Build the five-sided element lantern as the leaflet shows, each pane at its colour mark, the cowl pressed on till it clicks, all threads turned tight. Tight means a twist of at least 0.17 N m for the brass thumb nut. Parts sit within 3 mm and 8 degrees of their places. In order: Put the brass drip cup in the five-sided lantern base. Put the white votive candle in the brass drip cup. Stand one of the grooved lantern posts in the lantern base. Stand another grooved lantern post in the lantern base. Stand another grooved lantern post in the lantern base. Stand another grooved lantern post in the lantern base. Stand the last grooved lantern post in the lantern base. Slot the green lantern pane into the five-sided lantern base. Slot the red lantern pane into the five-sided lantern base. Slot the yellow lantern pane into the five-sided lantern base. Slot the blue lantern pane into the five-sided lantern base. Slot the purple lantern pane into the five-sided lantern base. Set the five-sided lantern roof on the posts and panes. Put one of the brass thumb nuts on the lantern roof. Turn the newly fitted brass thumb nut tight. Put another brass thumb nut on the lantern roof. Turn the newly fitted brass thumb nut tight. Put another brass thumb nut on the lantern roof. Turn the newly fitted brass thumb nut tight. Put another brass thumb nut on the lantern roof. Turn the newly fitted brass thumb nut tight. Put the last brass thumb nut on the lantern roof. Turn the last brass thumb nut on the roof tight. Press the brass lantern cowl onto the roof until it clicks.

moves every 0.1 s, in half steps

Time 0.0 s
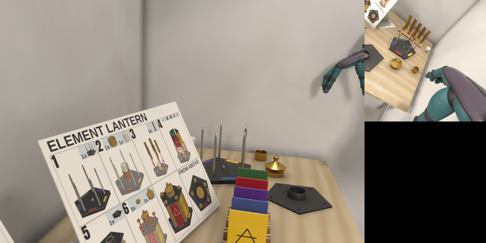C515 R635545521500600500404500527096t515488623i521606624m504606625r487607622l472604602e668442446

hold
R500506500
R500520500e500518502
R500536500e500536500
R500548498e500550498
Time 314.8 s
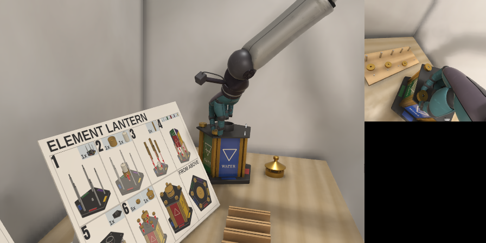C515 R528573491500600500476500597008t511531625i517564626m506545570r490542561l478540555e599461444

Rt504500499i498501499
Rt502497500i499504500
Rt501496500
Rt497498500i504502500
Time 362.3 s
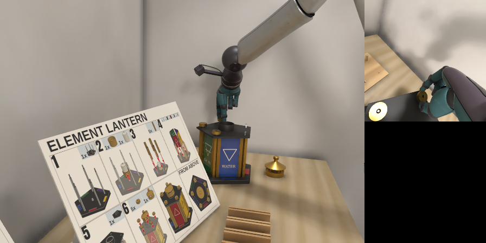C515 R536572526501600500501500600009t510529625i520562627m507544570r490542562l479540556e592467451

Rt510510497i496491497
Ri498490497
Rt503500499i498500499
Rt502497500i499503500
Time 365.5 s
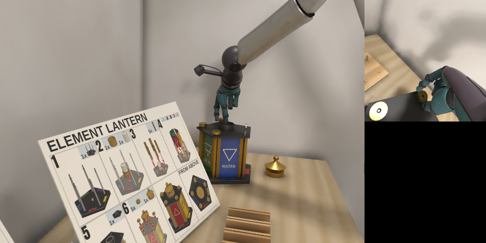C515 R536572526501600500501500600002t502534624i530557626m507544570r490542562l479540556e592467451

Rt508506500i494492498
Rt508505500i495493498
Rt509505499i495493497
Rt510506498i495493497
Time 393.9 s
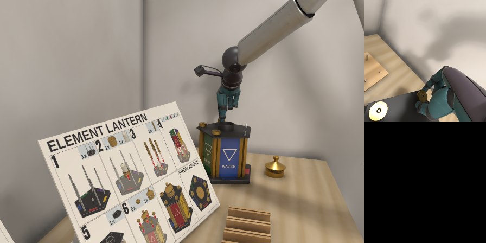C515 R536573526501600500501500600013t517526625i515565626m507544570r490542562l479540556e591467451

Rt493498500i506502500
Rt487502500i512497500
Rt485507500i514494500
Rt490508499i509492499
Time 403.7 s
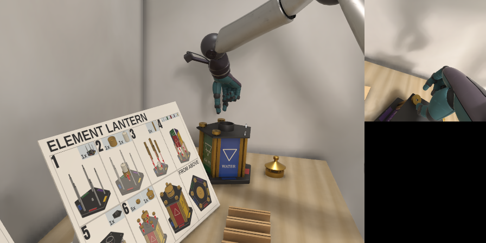C515 R536564527500600500547500588018t515524624i515570625m506543574r490541566l479539560e584472451

R503508496500404500500
R503510496500416502500
R502510498500432502500
R502508498502452502500
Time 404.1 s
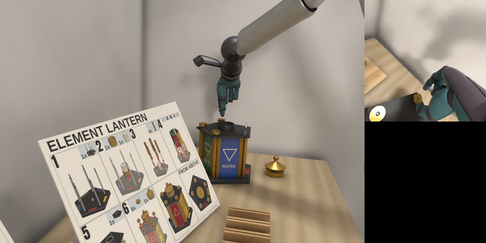C515 R536566526500600499501501600018t515524624i515570625m506543574r490541566l479539560e593466450

hold
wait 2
R502498500500500500500
hold
hold
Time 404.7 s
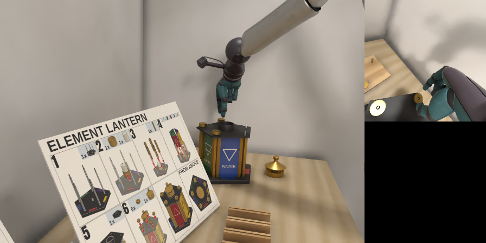C515 R536566526500600500493500600018t515524624i515570625m506543574r490541566l479539560e595465450

R502514498
R502528498
R504534499
R502530498
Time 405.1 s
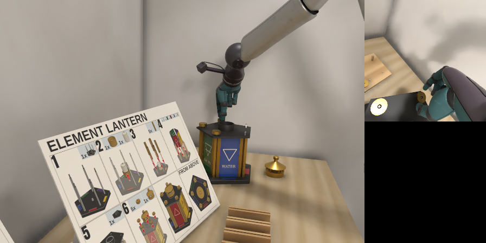C515 R536571526500600500493500600018t515524624i515570625m506543574r490541566l479539560e594466450

R504520499
hold
hold
hold
Rt501504500i500496500
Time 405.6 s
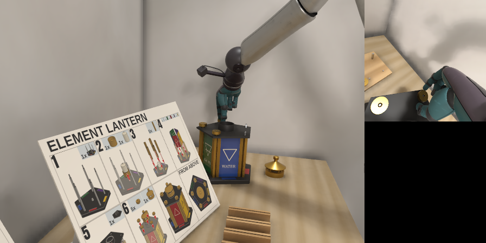C515 R536573526500600500493500600018t515524624i515570625m506543574r490541566l479539560e592467451

hold
R500498500t500504500i500496500
Rt500503500i500496500
Rt500503500i500496500
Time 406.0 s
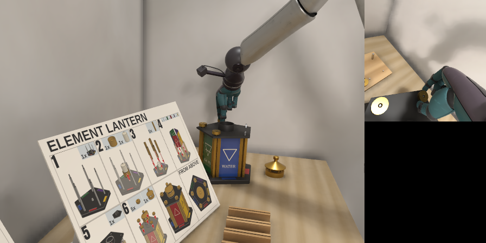C515 R536573526500600500493500600011t515528624i516566625m506543574r490541566l479539560e592467451

Rt500499500i500495500
Rt501506498i501493498
Rt502522493i503479492m500500498r500500498l500501498
Rt504536484i506467483m501500497r500500497l501500497
R502498498t505539481i507464480r500500497l501500497
Ri507464480m500500497r500500497l501500497
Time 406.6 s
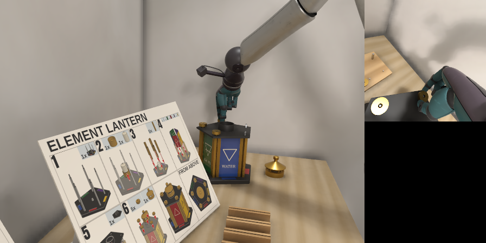C515 R536573526500600500493500600008t514530624i516563625m507544571r490541563l479539557e592467451

Rm500500497r500500497
Rm500500497r500500497l500500498
Rm500500497r500500497l500500498
hold
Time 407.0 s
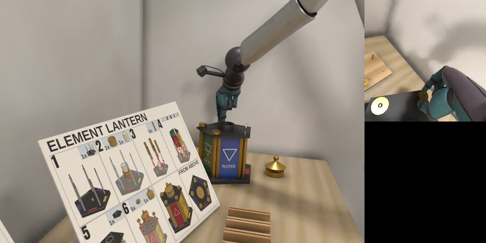C515 R536573526500600500493500600007t515531624i516563625m507544567r490540559l479539554e592467451

Rm500500497r500501497l500501498
hold
R502498500500506500500m500500497e501502506
R502498498500518500500t506538481m500501498r500501499l500501499
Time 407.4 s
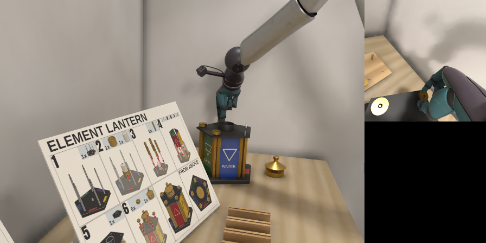C515 R536573526500600500495500600008t514531624i516563625m507544564r490541557l479540552e592467451

R502498498500528500500
R502498498500532500500
R502498498500534500500r499501499l500501499
R502498498500534500500
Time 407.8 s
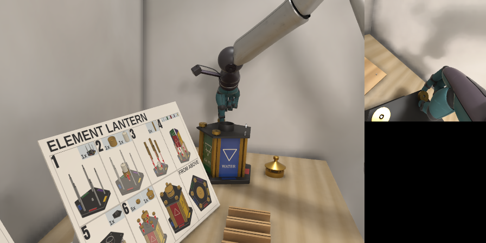C515 R536573526500600500512500599008t512531623i517563625m507545563r490542556l478541551e589468450

R504498499500530500500
R504498499t511538481
hold
Rt514538481
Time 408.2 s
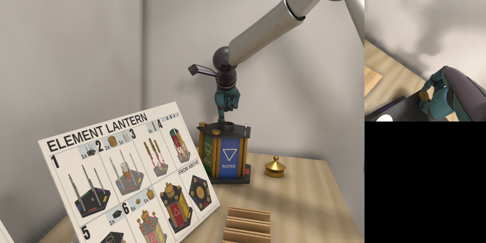C515 R535573526499600500524500597007t509531623i517563625m507545563r490543556l478542551e587470450

hold
hold
R504498499498516500500
R506498499498532500500
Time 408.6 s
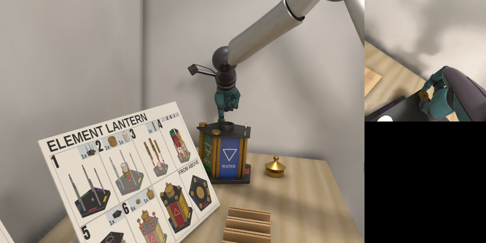C515 R535573526499600500528500596007t510531623i517563625m507545563r490543556l478542551e586470450

R504498499498544500500t515538481
R504498499500544500500
R505498497500532500500
hold
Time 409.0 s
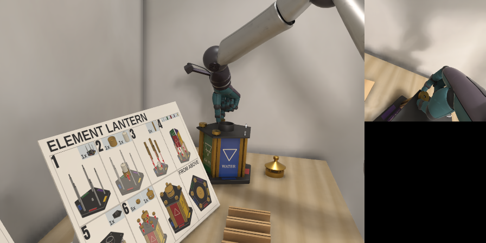C515 R535573526499600500548500588007t516531624i517562625m507545563r490543556l478542551e582474450

hold
hold
R502498498500500500500
hold
hold
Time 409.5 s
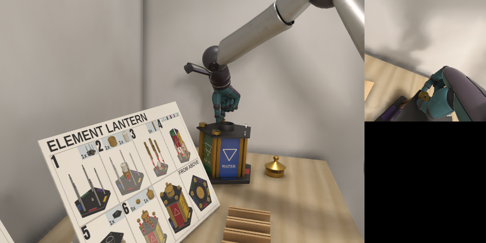C515 R535573526499600500549500587007t517531624i517562625m507545563r490543556l478542551e581474451

hold
R502498498500500500500
Rt496530484i506464480
Rt493508496i505470483
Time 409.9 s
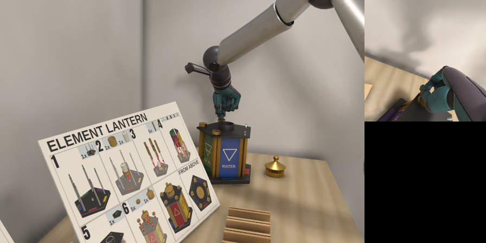C515 R536573528499600500550500587000t527558613i517554622m507545563r490543556l478542551e581474451

hold
hold
Rt494509494
Rt496508494i505470483
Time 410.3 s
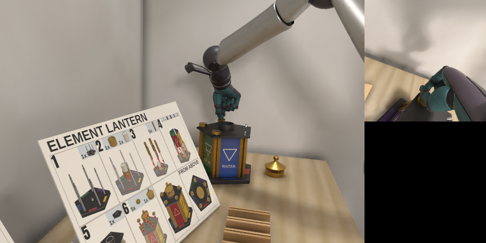C515 R536572528499600501550500587000t527558613i517554623m507545563r490543556l478542551e581474451

Rt495502498i504477489m500500501r500500501l500499501
Rt492483506i499496499m500498504r500498506l501497503
R496500485t491469508i497513503m500498507r500498505l501498507
Rt491467508i497517503m500500509r500499507l501499507
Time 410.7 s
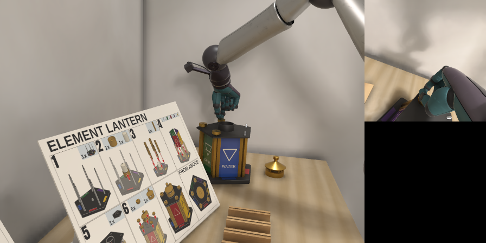C515 R535572527499600501550500587000t524548615i515562626m507543569r490541561l478539556e581474451

Rt491469508i498516502
Rt491471508i499507501r500500504
Rt491474506i500501500m499500502l500500501
Rt491475506
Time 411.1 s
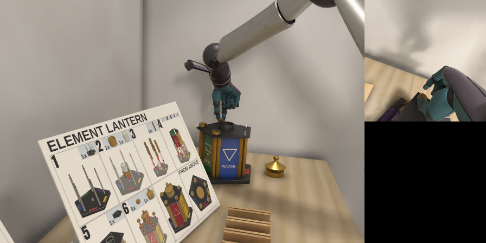C515 R535570527498600501550500587009t518533620i514573627m506544574r490541566l478539559e582474451

Rt491476505
Rt492478505
Rt495487502
Rt503506500
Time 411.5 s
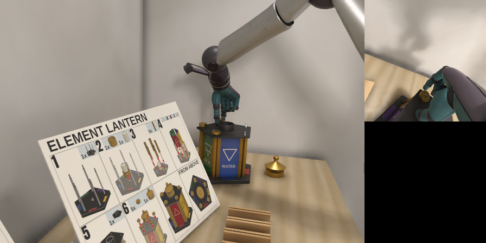C515 R535573526499600500549501587029t510513625i514572627m506543575r490541566l478539559e581474451

Rt505510499
hold
Rt502504500
Rt501502500
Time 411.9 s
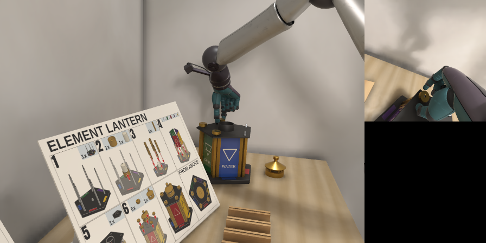C515 R535573526499600500549500587020t515523624i514572627m506543575r490541566l478539559e581474451

hold
hold
R504472499500494498500
R509448497500482498500
R509434497500452500500
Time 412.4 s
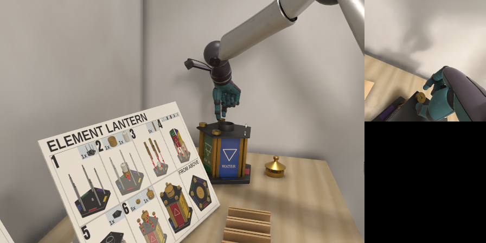C515 R536567526500600500543500590019t515524624i514572627m506543575r490541566l478539559e583472450

R505440497500424500500
R496448497500406500500
R487456494500400500500
R474464488500398500500
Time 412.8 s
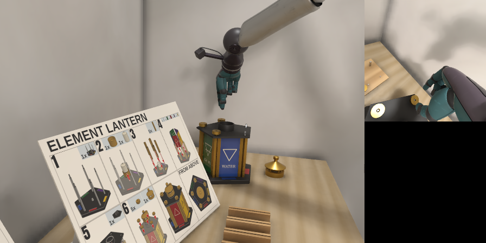C515 R534559525500600499490501600019t515524624i514572627m506543575r490541566l478539559e597463448

R458474481500396502500
R436488472502396502500
R417504464502396502500e545518586
R394516455500396502500
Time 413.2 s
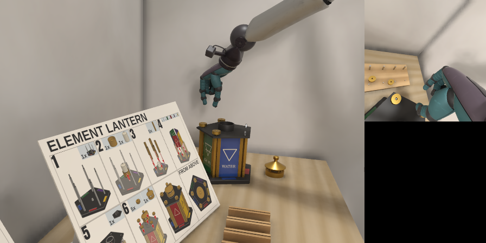C515 R523558520501600500434501575019t515524624i514572627m506543575r490541566l478539559e606462456

R380522451500396502500
R369528447497396504500
R369540447497398504500
R388572454497398504500
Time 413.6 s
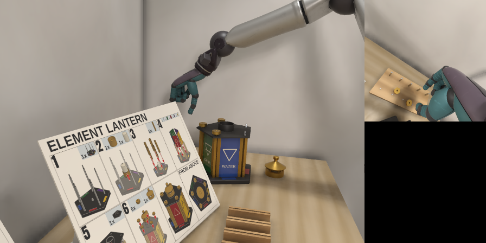C515 R500564511501600500402501522019t515524624i514572627m506543575r490541566l478539559e606476479

R417608464497400504500
R449636478497408504500
R474644486498418502500
R489628492498434502500
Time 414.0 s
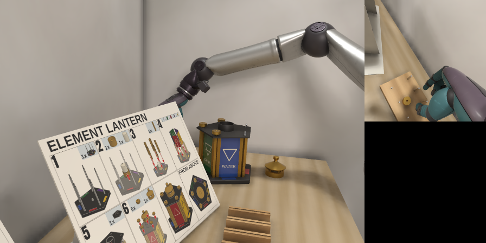C515 R491586508501600500405501469019t515524624i514572627m506544575r490541566l478539559e599505497

R497600493500450502500
R501562496500470502500
hold
hold
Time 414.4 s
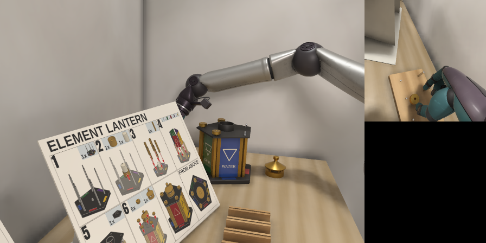C515 R491596507500600500412500452019t515524624i514572627m506543575r490541566l478539559e595519500

R502500498500498500500
hold
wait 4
R500496498
hold
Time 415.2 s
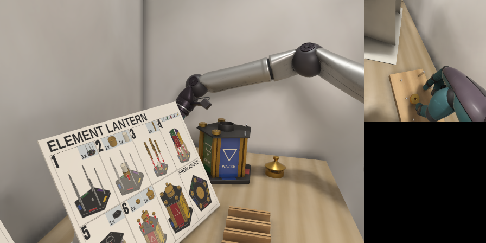C515 R491596507500600500412500452019t515524624i514572627m506543575r490541566l478539559e595520500

hold
hold
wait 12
R503520496
R503540496
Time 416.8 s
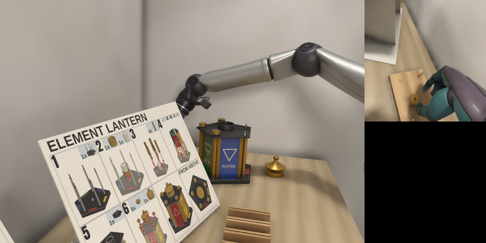C515 R491597507500600500412500452019t515524624i514572627m506543575r490541566l478539559e595520500

R503554496
R503550496e495536505
R502532498
R502514498
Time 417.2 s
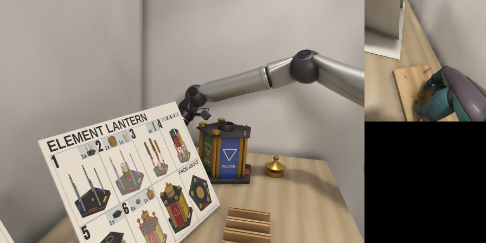C515 R491606507500600499412500452019t515524624i514572627m506544575r490541566l478539559e594525501

hold
Rt500504500i500491500
Rt500503500i500488500m500500499
Rt501516496i503476494m500500497r500500498l501500499
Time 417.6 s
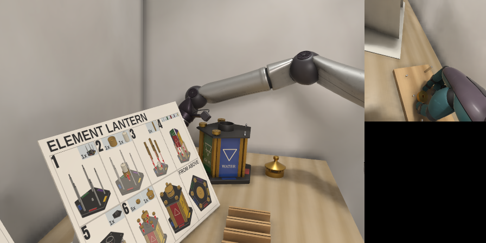C515 R491606507500600500412500452013t515526624i514566628m506544574r490541566l478539559e594526501

Rt503530489i505468486r500500497l501500497
Rt500507500i499501500m500500501r500500501l500500501
R500498498t500501500i499493500r500500502l500500501
Rt501506499i498486497m500500499r500500499l501500500
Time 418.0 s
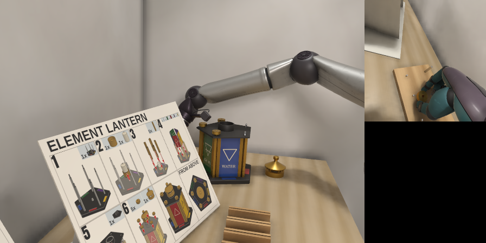C515 R491606507500600500412500452010t515528624i515564628m506543574r490540566l478539559e594525501

Rt501508497i502480494m500500497r500500497l501500497
Rt501508498i502487496m500500497
Rt501509498i501494498m500500497r500500497l500500497
Rt501509499i500497499m500500497r500500497
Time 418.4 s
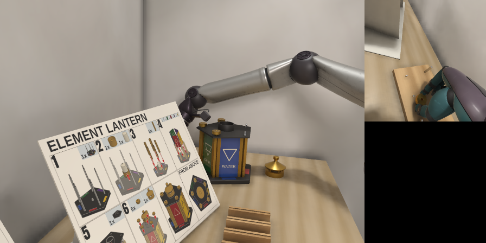C515 R491606507500600500412500452013t515521625i516555626m506544570r490540562l479539556e594526501

R502484498500504500500t501507499i501498498m500500497r500501498l500501498
R502456498500510500500m500500499l500501500
R502418498500528500500t500505499i500497498m500500501r500501501l500500501
R502382498500552500500m500500502r500500502l500500502
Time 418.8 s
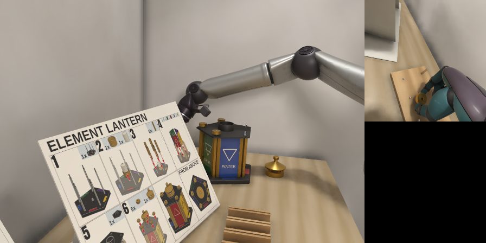C515 R491600507500600500410500457013t516522625i516558626m506544568r490541561l478540555e595520501

R504358499500572500500t500508498i500494498
R509348497500586500500t501513497i502491497m500500499r500500499l501500499
R522356500500592500500t501514497i502490497m500500497r500500497l501501498
R542370503500596500500t501516497i502486496
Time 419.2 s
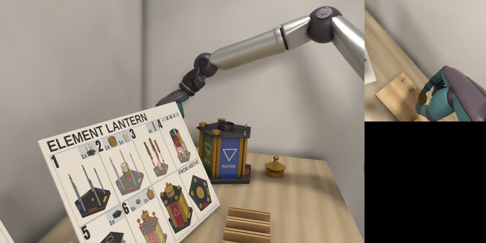C515 R492576507500600500400500503012t516524624i516559626m506544568r490541561l479540555e599491489

R570396507500598500500t501516496i502485495m500500497r500501497l500501498
R596422509500600500500t500513497m500500497l500500498
R621452513500598500500t500509498i502487496r500501498l500500498e514400348
R641478516502596500500t500507499i502490497m500501498r500501498e516426363
